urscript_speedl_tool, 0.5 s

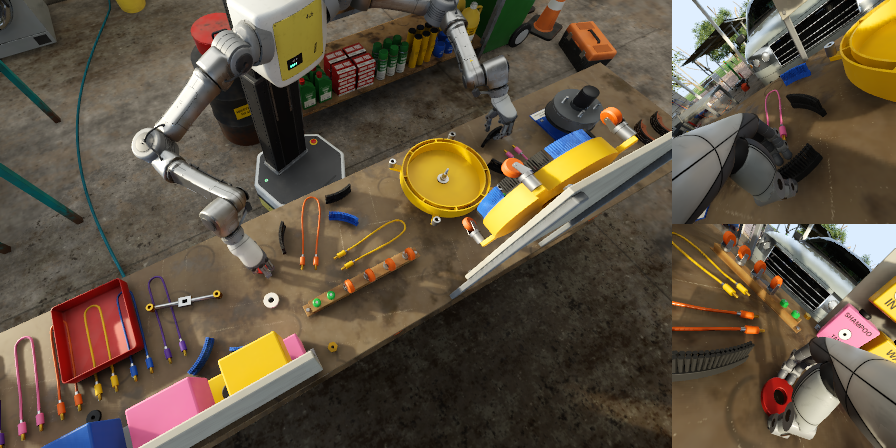R -238 1009 354, 0 100 0, 68 0 -73, 50, tips 13 15 134, 25 82 135, 7 82 135, -11 45 62. L 605 982 881, 0 100 0, -66 0 75, 28, tips 15 -28 135, 25 -73 135, 7 -73 135, -11 -43 71. Base. Camera 1024, 0 90 44, 100 0 0

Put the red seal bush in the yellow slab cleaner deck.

speedl(in_tool([-0.001, 0.000, -0.017, 0.00, 0.00, 0.00]), a=5) # right
rq_move(168) # right
set_thumb([-0.002, 0.001, -0.002]) # right
set_index([0.000, 0.000, 0.000]) # right
set_middle([0.000, 0.000, 0.000]) # right
set_ring([0.000, 0.004, -0.001]) # right
speedl(in_tool([0.001, -0.001, 0.000, 0.00, 0.00, 0.00]), a=5) # left
rq_move(186) # left
set_thumb([0.000, 0.000, 0.000]) # left
set_index([0.000, 0.000, 0.000]) # left
set_middle([0.000, 0.000, 0.000]) # left
set_ring([0.000, 0.000, 0.000]) # left
set_base([0.000, 0.000, 0.000])
